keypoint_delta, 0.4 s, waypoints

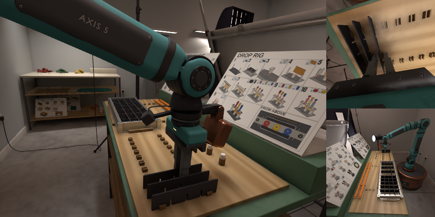R 56 255 364, 0 100 0, -37 0 93, 20. Camera 299, 1 27 96, 100 -5 0

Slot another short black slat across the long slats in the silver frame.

R501501499493499519507499482
